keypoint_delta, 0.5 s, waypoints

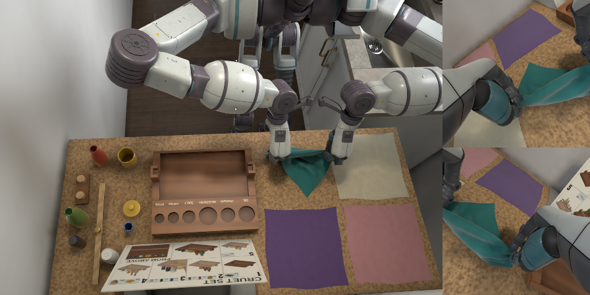R 231 1127 492, 1 98 19, 2 19 -98, 0, tips 22 50 152, 30 70 154, 6 67 154. L 422 1127 493, 0 98 18, -2 -18 98, 0, tips 22 -50 151, 30 -69 153, 6 -68 153. Base. Camera 1214, 3 91 41, 100 -3 0

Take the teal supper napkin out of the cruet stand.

R497510503499492544501509456t499474501i500521501m499524501 L500500500t500498499i500502499m500500500 B499500500
